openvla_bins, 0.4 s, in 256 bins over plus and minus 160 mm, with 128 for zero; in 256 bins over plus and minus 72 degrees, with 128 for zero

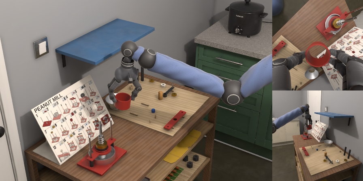R -62 31 2052, -12 83 55, -97 1 -23, 69, tips 0 -47 176, 15 45 178, -15 44 178. Base. Camera 2129, -1 -86 -51

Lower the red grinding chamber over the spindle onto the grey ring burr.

76 140 54 125 131 121 91 128 128 128 128 128 128 128 128 128 128 128 128
